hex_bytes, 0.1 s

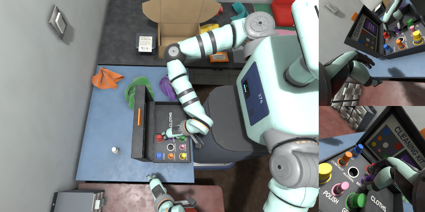R 69 800 175, -2 100 -3, -100 -2 -1, 29, tips 12 18 105, 18 60 105, 3 60 105. L 6 739 -26, -1 100 0, 58 1 -82, 40, tips 13 -13 105, 18 -66 106, 3 -66 105. Base. Camera 870, 2 92 39, 100 -2 0

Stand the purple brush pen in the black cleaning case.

800800800800800800A378008008008008008008008008008008008008008008007E8800800800800800800800800800800800800
